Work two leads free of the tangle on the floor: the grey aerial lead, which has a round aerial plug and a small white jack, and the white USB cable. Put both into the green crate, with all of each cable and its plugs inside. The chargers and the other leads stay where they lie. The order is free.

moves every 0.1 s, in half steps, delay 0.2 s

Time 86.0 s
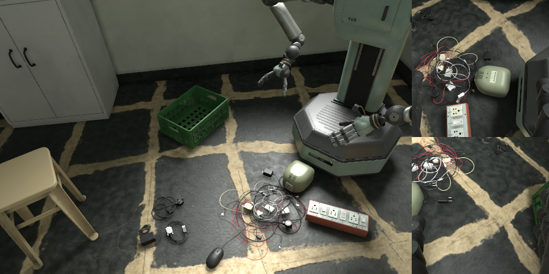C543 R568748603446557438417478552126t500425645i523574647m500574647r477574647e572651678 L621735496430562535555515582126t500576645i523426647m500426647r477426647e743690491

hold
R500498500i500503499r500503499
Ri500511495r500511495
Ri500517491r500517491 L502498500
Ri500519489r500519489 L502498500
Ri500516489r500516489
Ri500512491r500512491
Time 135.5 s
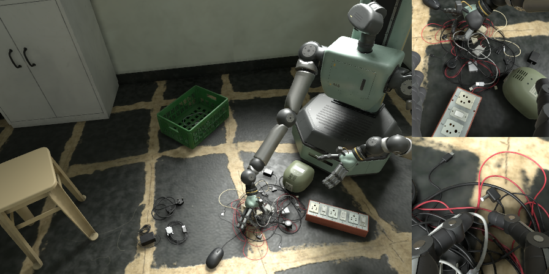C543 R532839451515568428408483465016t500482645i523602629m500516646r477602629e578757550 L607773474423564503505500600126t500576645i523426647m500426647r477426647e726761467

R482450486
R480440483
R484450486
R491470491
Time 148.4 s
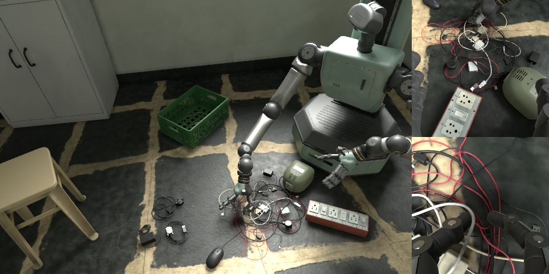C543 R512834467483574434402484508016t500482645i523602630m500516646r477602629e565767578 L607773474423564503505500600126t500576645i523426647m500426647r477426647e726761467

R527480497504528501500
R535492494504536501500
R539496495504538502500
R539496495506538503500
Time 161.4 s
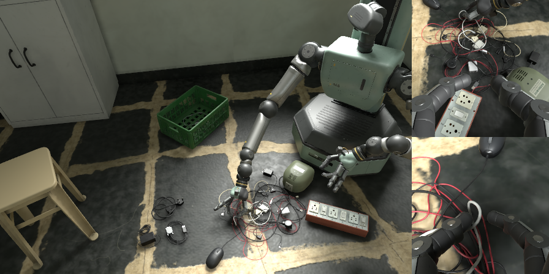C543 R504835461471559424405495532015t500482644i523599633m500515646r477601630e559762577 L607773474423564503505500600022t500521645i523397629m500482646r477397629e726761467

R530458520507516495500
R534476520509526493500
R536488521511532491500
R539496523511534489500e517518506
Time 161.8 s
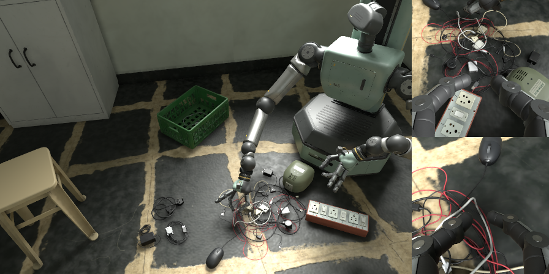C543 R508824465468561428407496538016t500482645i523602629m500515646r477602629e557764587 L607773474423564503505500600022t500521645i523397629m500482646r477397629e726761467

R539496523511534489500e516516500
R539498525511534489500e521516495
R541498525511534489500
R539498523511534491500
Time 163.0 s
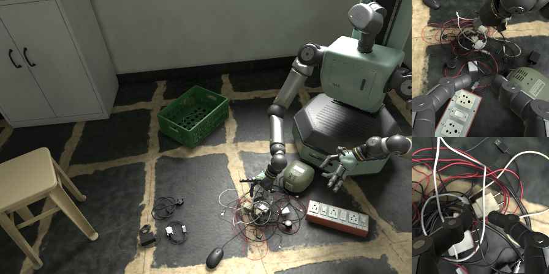C543 R531824480449583479455495589017t500482645i523603629m500516646r477602629e572774582 L607773474423564503505500600022t500521645i523397629m500482646r477397629e726761467

R502502502
R500498500
hold
hold
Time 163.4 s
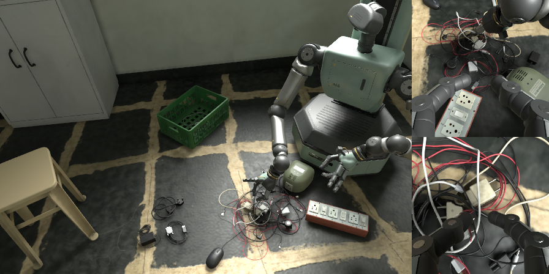C543 R534828483449584481457494590017t500482645i523603629m500516646r477602629e573775584 L607773474423564503505500600022t500521645i523397629m500482646r477397629e726761467

hold
R500514500498504500500
R502530500496506499500
R504534501498506500500
R502528498498506500500e515504490
R502524500
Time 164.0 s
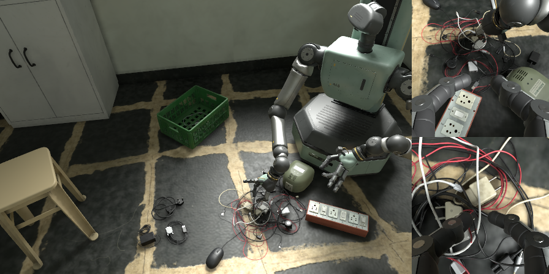C543 R534831483449584481459496591017t500482645i523603629m500516646r477602629e574775583 L607773474423564503505500600022t500521645i523397629m500482646r477397629e726761467

R502522500
R500518500
R500516500
R500510500
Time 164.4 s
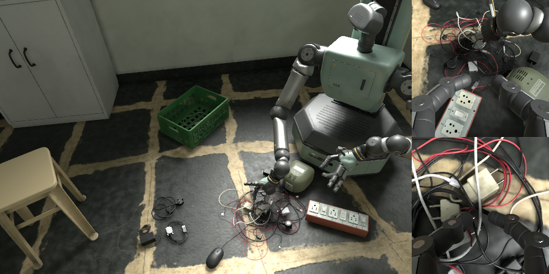C543 R535837483449584482462496592017t500482645i523603629m500516646r477602629e576776582 L607773474423564503505500600022t500521645i523397629m500482646r477397629e726761467

hold
hold
hold
hold
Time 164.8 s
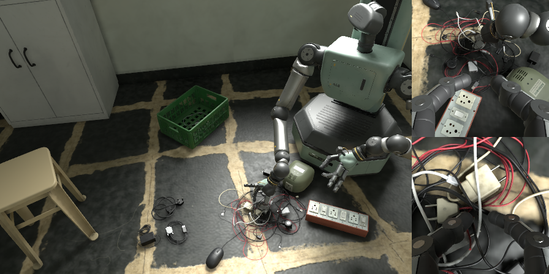C543 R534839483449584482462496592017t500482645i523603629m500516646r477602629e577776581 L607773474423564503505500600022t500521645i523397629m500482646r477397629e726761467

Rt500502500m500499500
Rt500506500m500495500
hold
Rt500506500m500495500
Rt500506500m500495500
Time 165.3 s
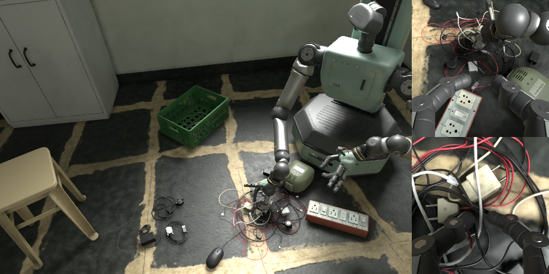C543 R534839483449584482462496592011t500485645i523603629m500514647r477602629e577776581 L607773474423564503505500600022t500521645i523397629m500482646r477397629e726761467

Rt500506500m500495500
Rt500506500m500495500
Rt500506500m500494500
Rt500507499m500494499
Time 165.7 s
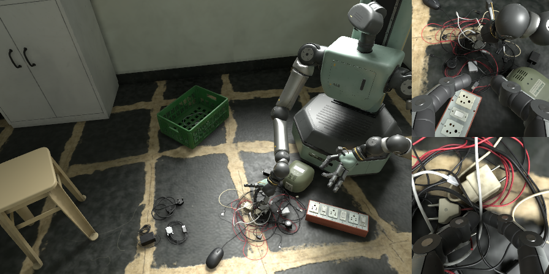C543 R534839483449584482462496592001t500490646i523603629m500509647r477602629e577776581 L607773474423564503505500600022t500521645i523397629m500482646r477397629e726761467

Rt500504499m500497499
Rt500508496i500499501m500491496r500499501
Rt500511495i500495504m500486494r500495504
Rt500513494i500494505m500482492r500494505
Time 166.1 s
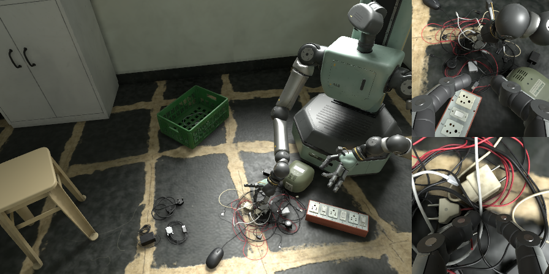C543 R534839483449584482462496592000t500491647i523603629m500509648r477602629e577776581 L607773474423564503505500600022t500521645i523397629m500482646r477397629e726761467

Ri500494505r500494505
Ri500494505r500494505
Ri500494505r500493505
Ri500493505r500493504
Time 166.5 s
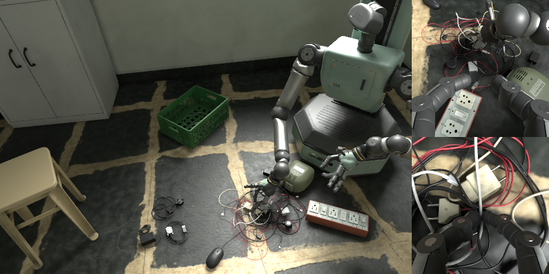C543 R534839483449584482462496592000t500491647i523597634m500509648r477596634e577776581 L607773474423564503505500600022t500521645i523397629m500482646r477397629e726761467

R500496502i500494504r500493504
R497486510r500493504
R494474517i500496502r500493504
R490470527i500496502r500493504
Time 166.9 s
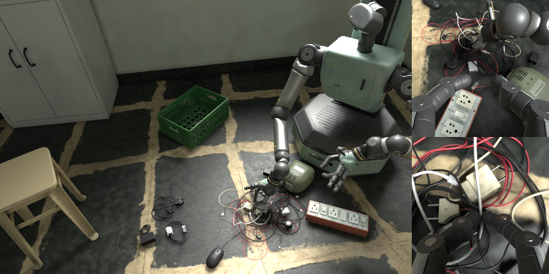C543 R534839483449584482462496592000t500491647i523589640m500509648r477588640e576776581 L607773474423564503505500600022t500521645i523397629m500482646r477397629e726761467

R488474533i500496502r500493503
R487482537i500495502
R487484535i500495502
R493490523i500495502r500499501
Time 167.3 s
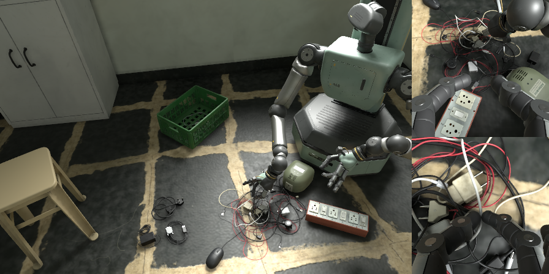C543 R532834489449584482462496592000t500491647i523584642m500509648r477579644e575777588 L607773474423564503505500600022t500521645i523397629m500482646r477397629e726761467

Ri500496502
hold
hold
hold
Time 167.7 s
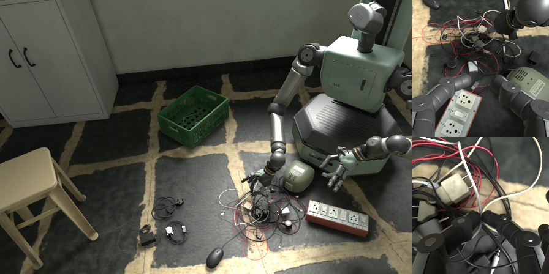C543 R531832493449584482462496592000t500491647i523579645m500509648r477578645e574778593 L607773474423564503505500600022t500521645i523397629m500482646r477397629e726761467

hold
hold
R494494517500498500500
R487488535500496500500
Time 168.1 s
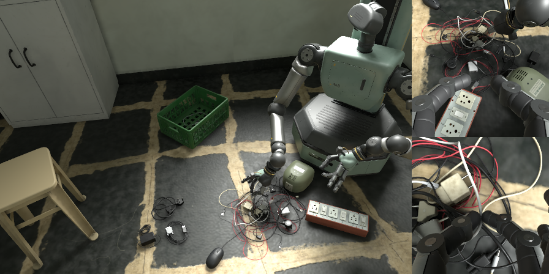C543 R531832493449584482462496592000t500491647i523577645m500509648r477578645e574778592 L607773474423564503505500600022t500521645i523397629m500482646r477397629e726761467

R486486545500496500500
R486486545500496500500
R484488544500496500500
R484488544500494500500
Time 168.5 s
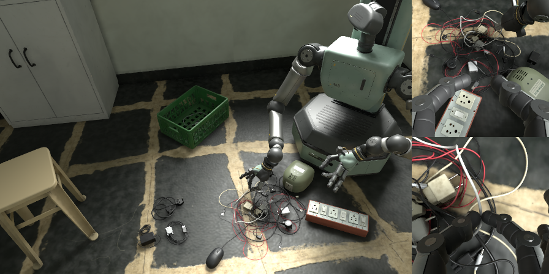C543 R529830500449584481459496591000t500491647i523577645m500509648r477577645e574779599 L607773474423564503505500600022t500521645i523397629m500482646r477397629e726761467

R486486545500494500500
R486486545500496500500
R486488543500496500500
R487490537500496500500
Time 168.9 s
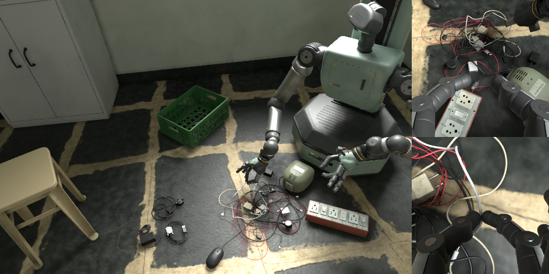C543 R526827510450584479456496590000t500491647i523577645m500509648r477577645e576781608 L607773474423564503505500600022t500521645i523397629m500482646r477397629e726761467

R493492519
hold
hold
R500500500
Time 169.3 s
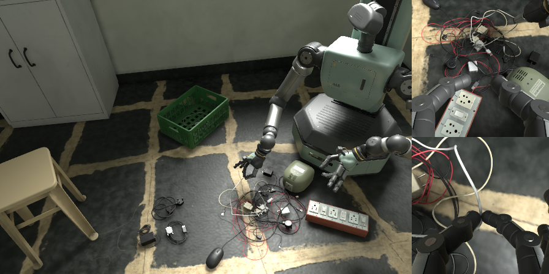C543 R523825516450584477454496589000t500491647i523577645m500509648r477577645e580782615 L607773474423564503505500600022t500521645i523397629m500482646r477397629e726761467

hold
R500500500
R500500500
hold
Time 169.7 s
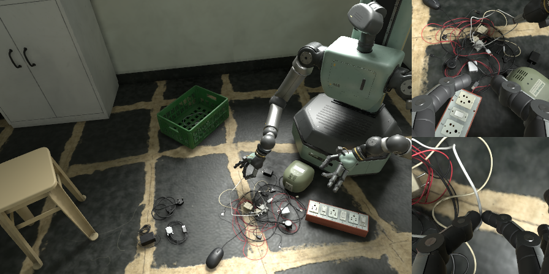C543 R523826516450584478454496589000t500491647i523577645m500509648r477577645e580782614 L607773474423564503505500600022t500521645i523397629m500482646r477397629e726761467

hold
R519496511500498498500
R538496521502496496500
R547494526503496494500
R548494530503496492500
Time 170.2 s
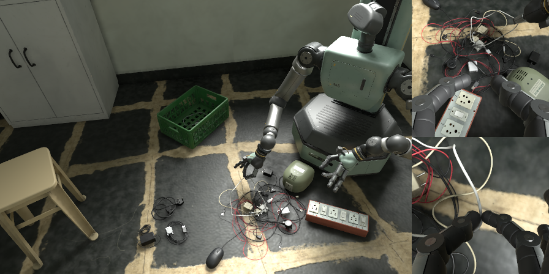C543 R525826517451584478453496588000t500491647i523577645m500509648r477577645e580782615 L607773474423564503505500600022t500521645i523397629m500482646r477397629e726761467

R544494532503494494500
R538494531503494494500
R532492530502496496500
R529494528502498496500
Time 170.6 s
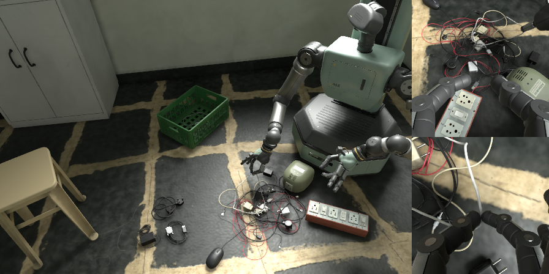C543 R535825523456587478450497586000t500491647i523577645m500509648r477577645e587784621 L607773474423564503505500600022t500521645i523397629m500482646r477397629e726761467

R523494527502498496500
R521494527502496496500
R520494529
R520494529502498498500
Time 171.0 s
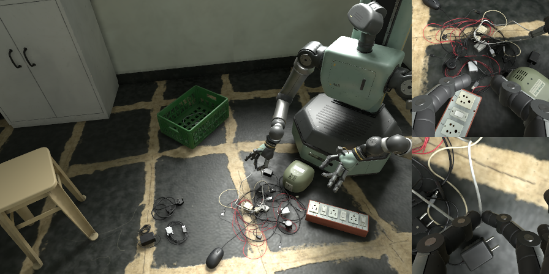C543 R541824529459588478448497585000t500491647i523577645m500509648r477577645e592785627 L607773474423564503505500600022t500521645i523397629m500482646r477397629e726761467

R520494529502498498500
R519494527502496496500
R510496517
R505498505
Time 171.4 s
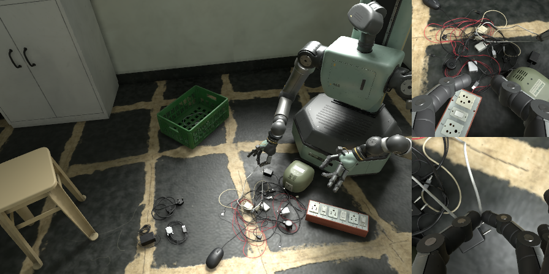C543 R546823535461589479446496584000t500491647i523577645m500509648r477577645e597785632 L607773474423564503505500600022t500521645i523397629m500482646r477397629e726761467

hold
hold
hold
hold
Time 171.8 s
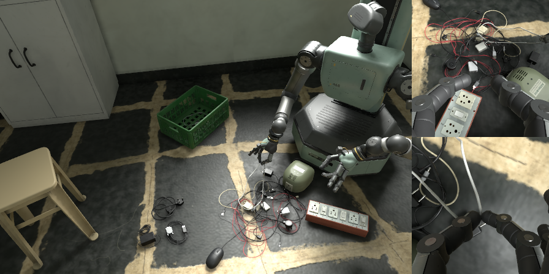C543 R547822537462590479445496583000t500491647i523577645m500509648r477577645e600785633 L607773474423564503505500600022t500521645i523397629m500482646r477397629e726761467

hold
hold
hold
hold
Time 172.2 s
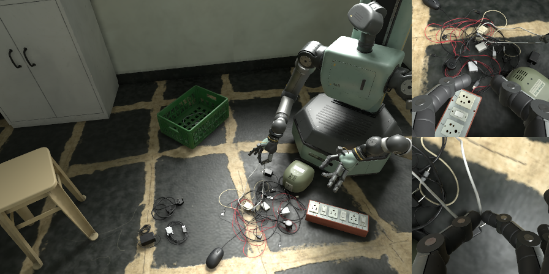C543 R547822537462590479445496583000t500491647i523577645m500509648r477577645e600785633 L607773474423564503505500600022t500521645i523397629m500482646r477397629e726761467

hold
hold
hold
hold
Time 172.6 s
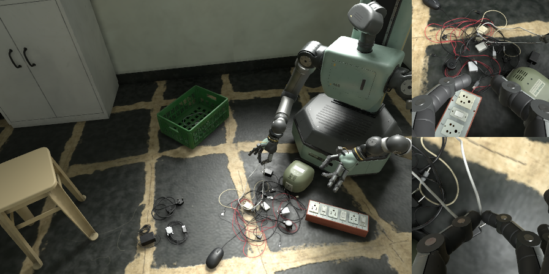C543 R547822537462590479445496583000t500491647i523577645m500509648r477577645e600785633 L607773474423564503505500600022t500521645i523397629m500482646r477397629e726761467

hold
hold
hold
hold
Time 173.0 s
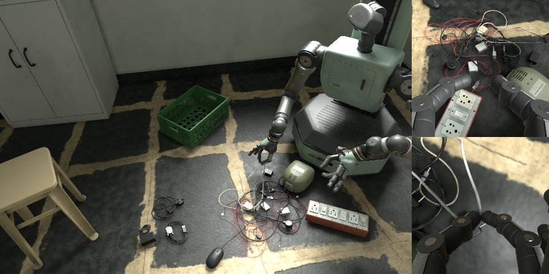C543 R547822537462590479445496583000t500491647i523577645m500509648r477577645e600785633 L607773474423564503505500600022t500521645i523397629m500482646r477397629e726761467

hold
hold
hold
hold
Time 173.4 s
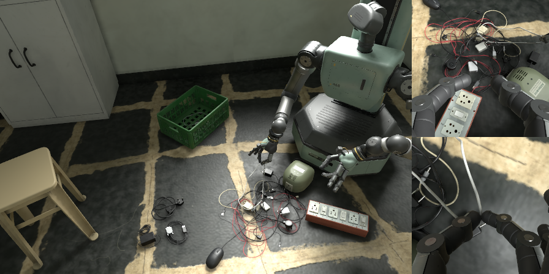C543 R547822537462590479445496583000t500491647i523577645m500509648r477577645e600785633 L607773474423564503505500600022t500521645i523397629m500482646r477397629e726761467

hold
Re490496503
hold
R501496508
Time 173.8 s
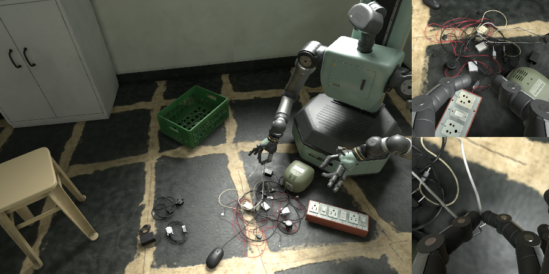C543 R547822537462590479445496583000t500491647i523577645m500509648r477577645e600785633 L607773474423564503505500600022t500521645i523397629m500482646r477397629e726761467

R504490519502502498500e505500507
R506486529503504494500e509502507
R506484533503504494500
R506484531503504494500
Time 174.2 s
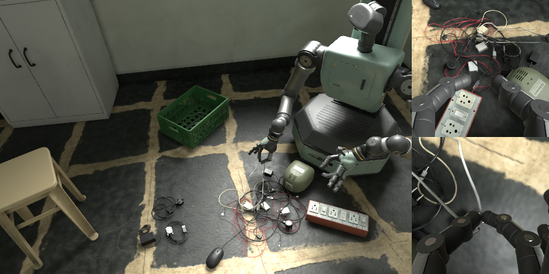C543 R548821539462590479445496584000t500491647i523577645m500509648r477577645e600785634 L607773474423564503505500600022t500521645i523397629m500482646r477397629e726761467

R504484531504504497500
R503488523504502497500e501496508
R501494510e500498502
Re498500500
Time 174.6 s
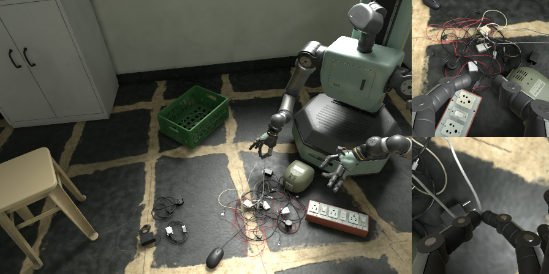C543 R549818546466592483448496585000t500491647i523577645m500509648r477577645e602785636 L607773474423564503505500600022t500521645i523397629m500482646r477397629e726761467

hold
hold
hold
hold
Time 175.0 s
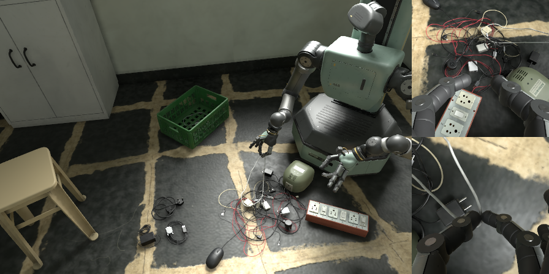C543 R549818547466593484448496585000t500491647i523577645m500509648r477577645e602784636 L607773474423564503505500600022t500521645i523397629m500482646r477397629e726761467

hold
hold
hold
R498500500498502500500
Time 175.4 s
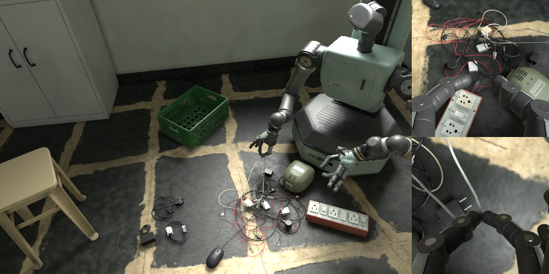C543 R549818547466593484448496585000t500491647i523577645m500509648r477577645e602784636 L607773474423564503505500600022t500521645i523397629m500482646r477397629e726761467

R491508493498508504500t500510495i500503498m500486493r500503498
R484520486497516508500t500500497i500513493m500497497r500513493
R478528481497522510500t500489498i500518489m500509498r500518490
R475530479495524509500t500486499i500518489m500512500r500517489
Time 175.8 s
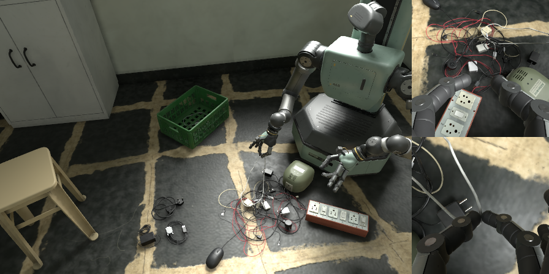C543 R548819546465592484450496587000t500491647i523578645m500509648r477578645e601784637 L607773474423564503505500600022t500521645i523397629m500482646r477397629e726761467

R476528481495522509500t500486499i500515489m500513500r500512491
R482522484495518507500t500492500m500507501r500505496
R489510493498510504500t500497500i500503497
R498502498i500503498r500504497
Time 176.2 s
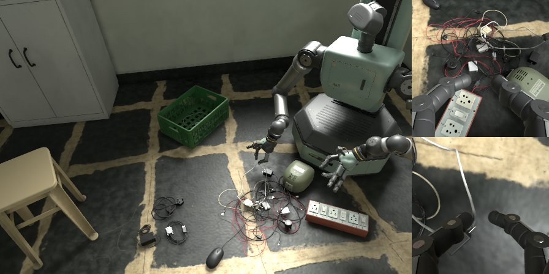C543 R543825542456589488466496594021t500480645i523599632m500519647r477596635e584779636 L607773474424564503505500600022t500521645i523397629m500482646r477397629e726761467

Rr500504496
Ri500502498m500499500
Rr500504496
Rr500503498
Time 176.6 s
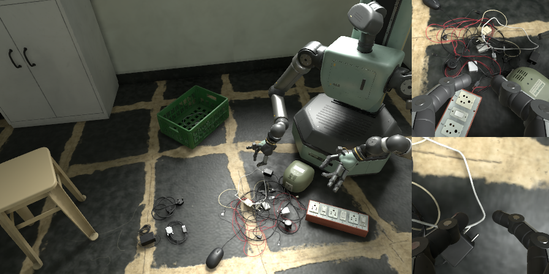C543 R542827541454588489470496595027t500477645i523602630m500522647r477600632e581778635 L607773474423564503505500600022t500521645i523397629m500482646r477397629e726761467

hold
Rr500503497
hold
hold
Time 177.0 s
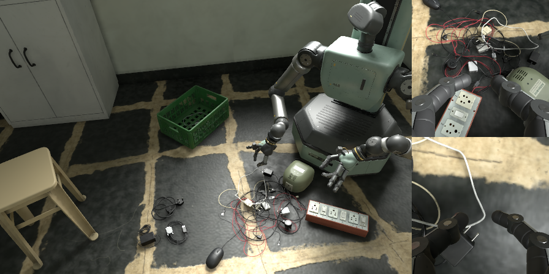C543 R542827541454588489470496595026t500477645i523603629m500521647r477601631e581778635 L607773474423564503505500600022t500521645i523397629m500482646r477397629e726761467

hold
hold
hold
R500494500 L500494500
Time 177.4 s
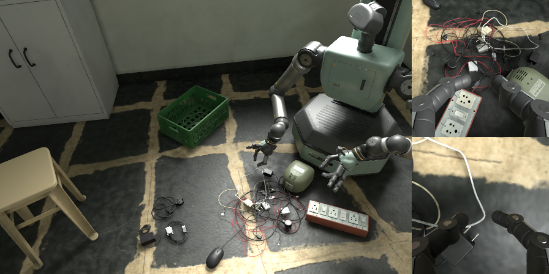C543 R542827541454588489470496595026t500477645i523603629m500521647r477603629e581778635 L607773474423564503505500600022t500521645i523397629m500482646r477397629e726761467

R500482500e498484498 L500482500e502484500
R500466500e500466498 L502466500e502466502
R500454500e500456498 L502454502e500456500
R500446500e496456499 L500446502e495452493
